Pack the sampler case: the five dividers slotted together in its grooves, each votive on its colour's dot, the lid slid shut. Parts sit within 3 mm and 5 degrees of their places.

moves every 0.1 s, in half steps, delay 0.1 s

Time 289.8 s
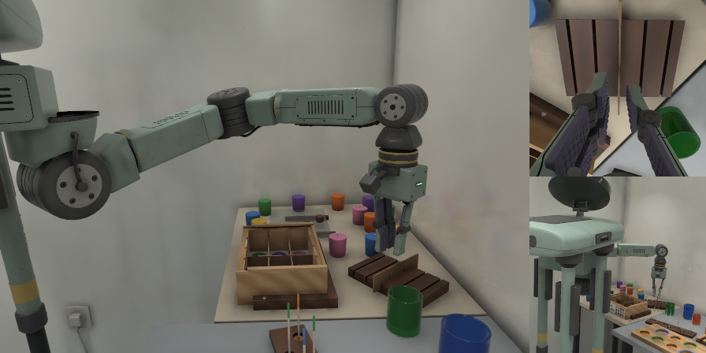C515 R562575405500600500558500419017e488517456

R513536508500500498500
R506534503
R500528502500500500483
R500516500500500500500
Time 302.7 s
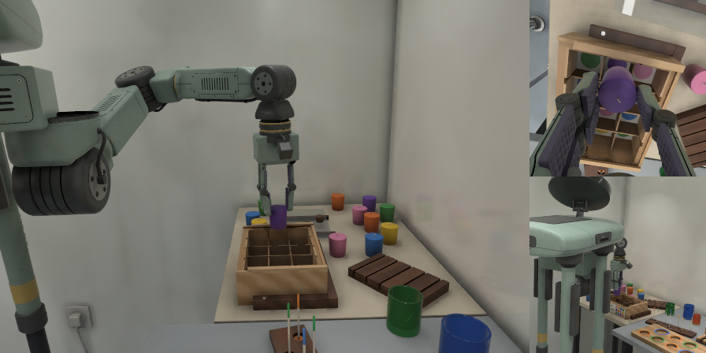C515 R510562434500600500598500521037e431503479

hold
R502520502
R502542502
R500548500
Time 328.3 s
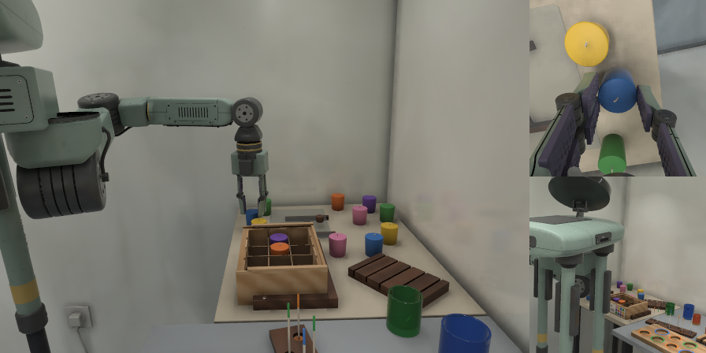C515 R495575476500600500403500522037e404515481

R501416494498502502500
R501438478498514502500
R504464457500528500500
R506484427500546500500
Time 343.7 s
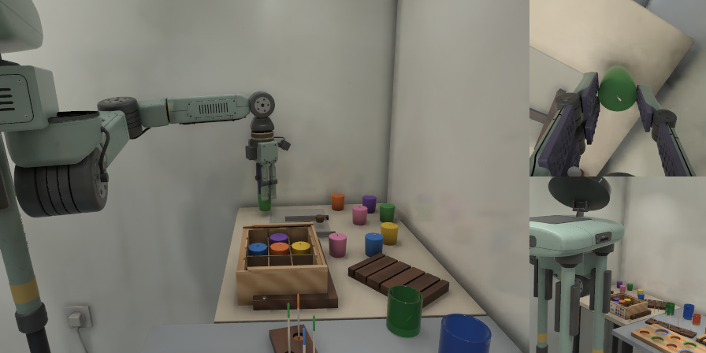C515 R503573503500600500454500589037e415516483

R500434482500498500500
R499458462500492500500
R497482432500484502500
R495494404500478500500e485488494
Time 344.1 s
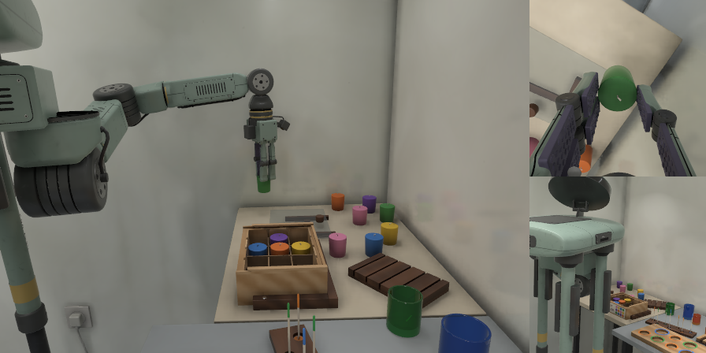C515 R502561495500600500449500586037e414510481

R495496384500474500500
R496498375498472500500
R495498374498472500500
R495498372498472500500
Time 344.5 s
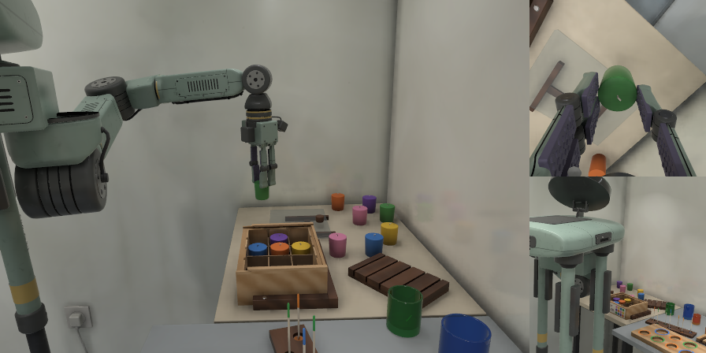C515 R501561473500600501435499576037e411506479

R493498372498472500500e516482496
R494498376496474501500e529506506
R497498389496476501500e533502506
R498500406498478500500e537504505
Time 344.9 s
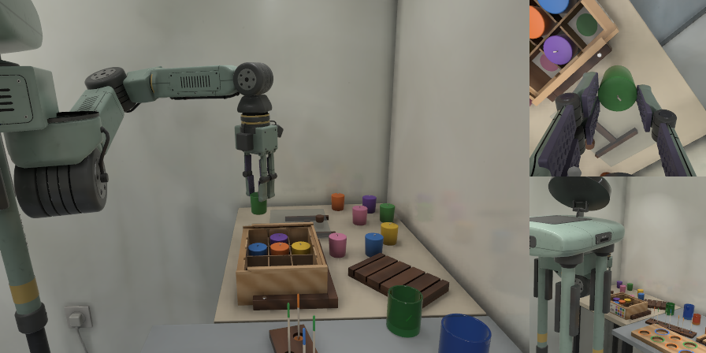C515 R499560444500600501420499561037e416503479

R498506436498486500500e532520510
R499514462498492498500e521524509
Re511512505
R499504496
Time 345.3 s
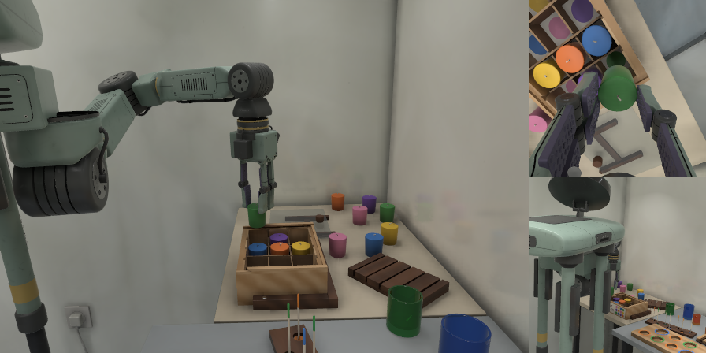C515 R499562435500600500416500554037e421506480

hold
R500500500
R502502500
R500520500
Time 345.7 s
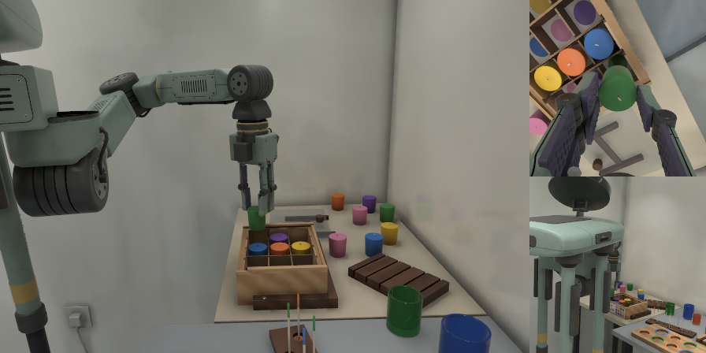C515 R499562434500600500416500555037e421506480

R500540500
R500548500
R500546500
R500538500
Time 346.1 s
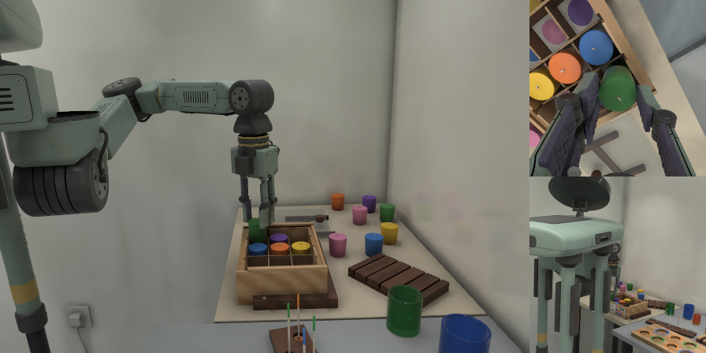C515 R499572434500600500416500555037e421510482

R498528500
R498514500
hold
hold
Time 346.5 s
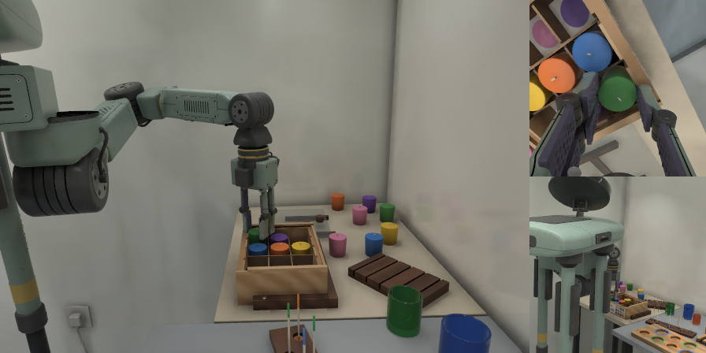C515 R499575434500600500416500555037e422511482

R500502500500500502510
R500502500500500502507
R500500500500500500500
hold
R502490502
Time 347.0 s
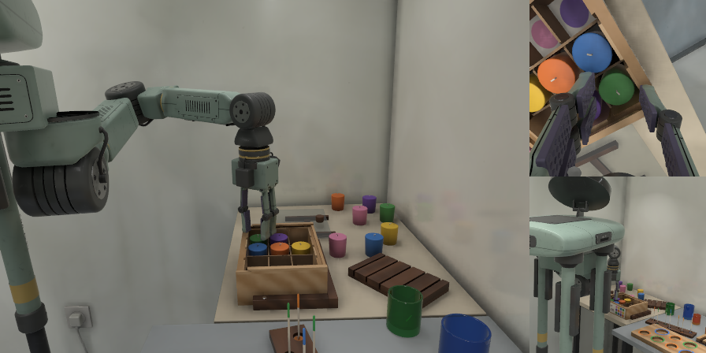C515 R499575434500600500416500555044e422511482

R504474501
R516468502500498500507
R533476502500496500500
R559488504500492500500
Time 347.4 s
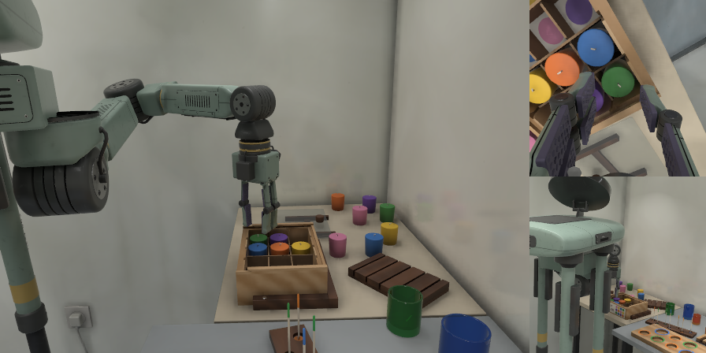C515 R501570435500600500416500554048e425509481

R588498507500490500500e582502495
R610502508500488500500
R618506507500486500500
R614506507502486498500
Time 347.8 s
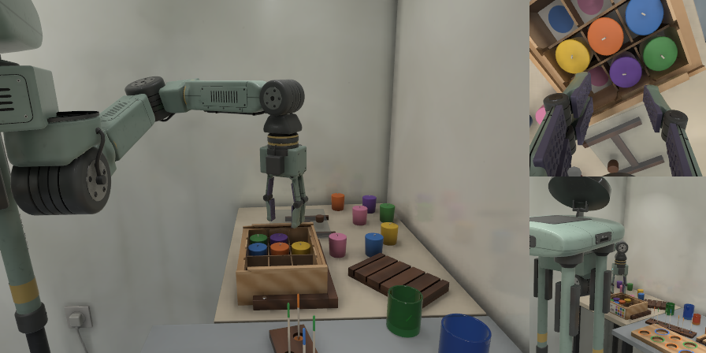C515 R520569436499600500412499547051e444509479

R604504506502488498500
R583502505502492498500
R561502504500494498500
R533502504
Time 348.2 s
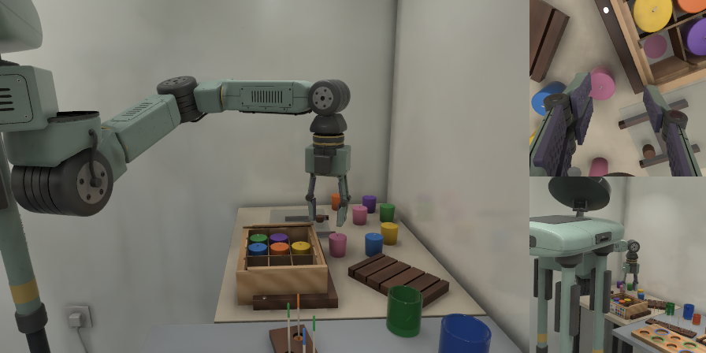C515 R540570437499600500409499540051e459509474

R514500502
hold
hold
hold
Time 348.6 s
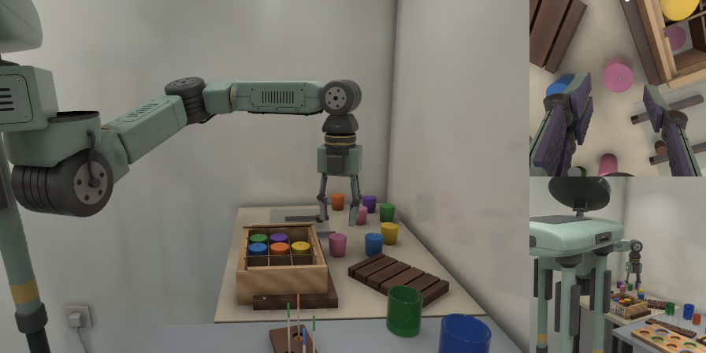C515 R543570437500600500408500539051e460510473

R500516498
R498532498
R498540500
R498536502
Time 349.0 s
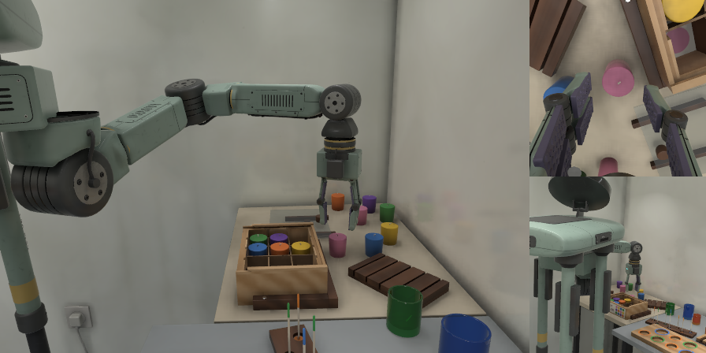C515 R542575437500600500408500540051e460512474

R500530500
R500524500500498500481
hold
R500504498
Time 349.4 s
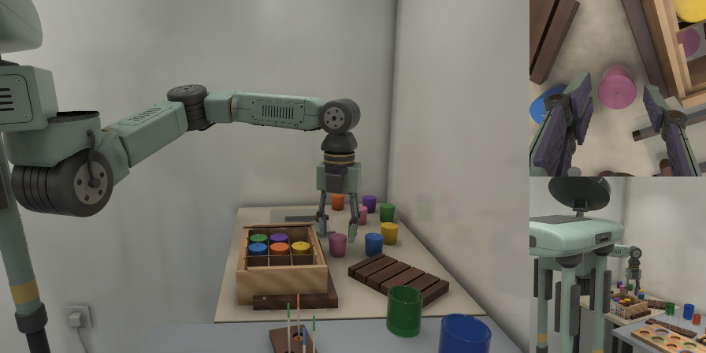C515 R542581437500600500408500539050e460514474

hold
R500500500
hold
hold
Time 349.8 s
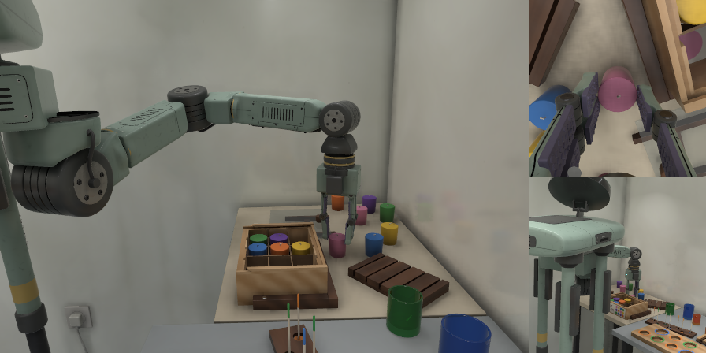C515 R542581437500600500408500539037e460514474

R500500500500500500493
R500500500500500500504
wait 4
R500476500
R500450500
R500428500
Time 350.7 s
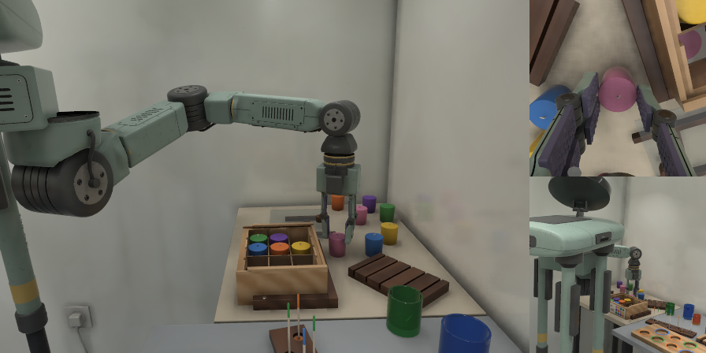C515 R542578437500600500408500539037e460512474

R498422500
R490434499
R475454497
R451474492500498500500e461488511
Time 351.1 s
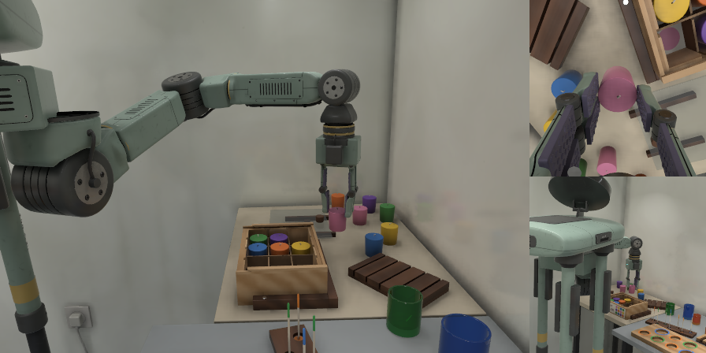C515 R541563437500600500408500539037e457505473

R430486491500496500500e444492518
R424494490500494500500e440492516
R428498489
R446506491500496502500
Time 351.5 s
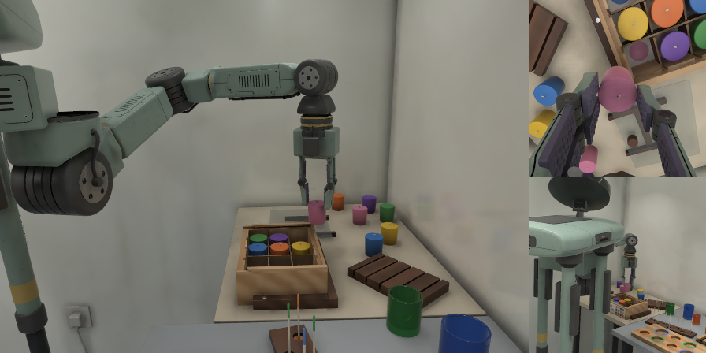C515 R527560435501600500407501536037e445503477

R469512496
R488510500
R498504500
hold
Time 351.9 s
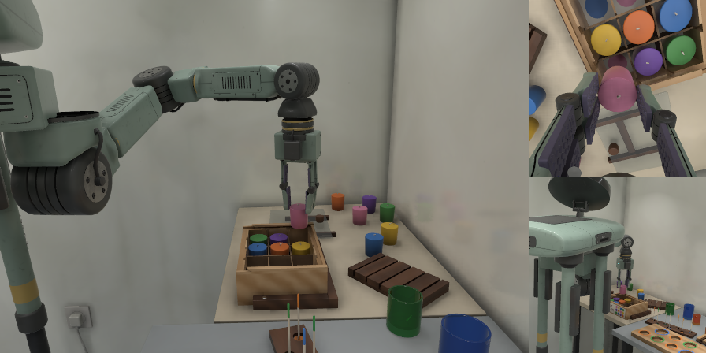C515 R521562434500600500406500535037e442503477

hold
R500520500
R500538498
R500546498
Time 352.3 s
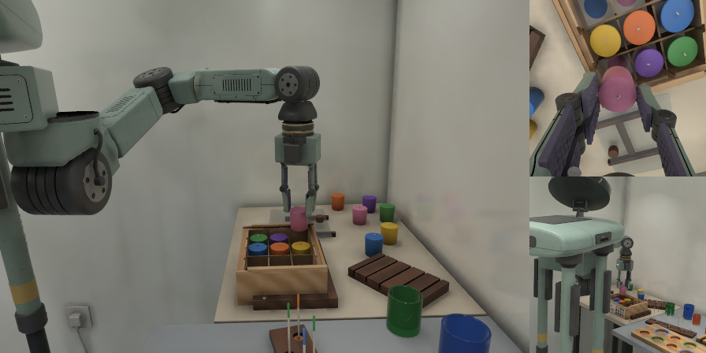C515 R521566434500600501406500535037e442505478

R500542498
R500534500
R500526500
R500512502
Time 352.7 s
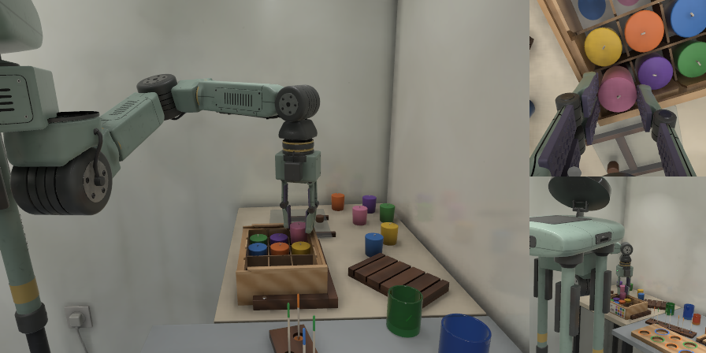C515 R521573434500600500406500535037e443508479

hold
hold
hold
R500502500498500500510
R500502500500500500507
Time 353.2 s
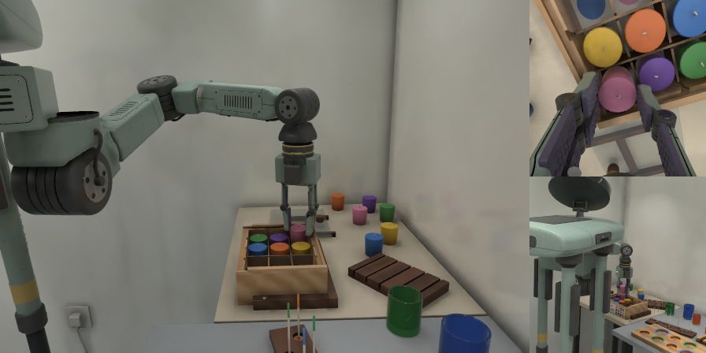C515 R521574434500600500406500535037e443508479

R500502500500500500500
hold
R502498500500500500507
R504484503
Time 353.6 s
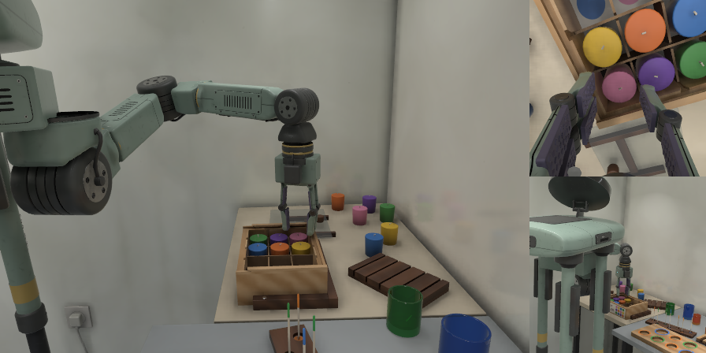C515 R521574434500600500406500535045e443508479

R511472511
R526476529500502500500
R543488547
R564498568500504500500
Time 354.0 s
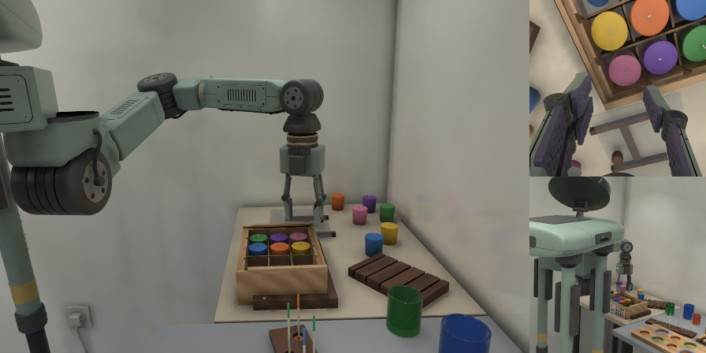C515 R526569440500600500407500536051e444507478

R580502582500506500500
R587504589
R587504589500504500500
R585504592502506500500
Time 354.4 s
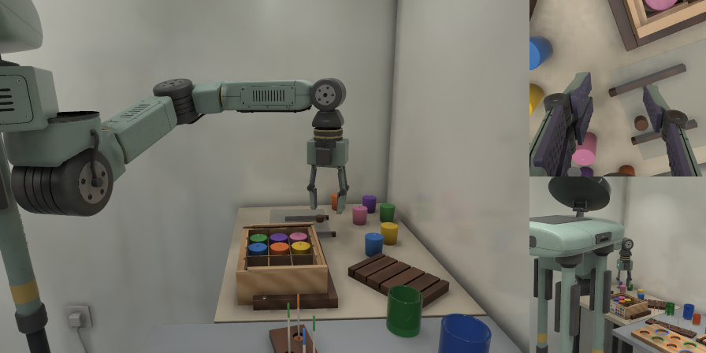C515 R544570457499600499408500539051e456511476

R585504592502506498500
R580504584502504498500
R573504575502504498500
R554502555
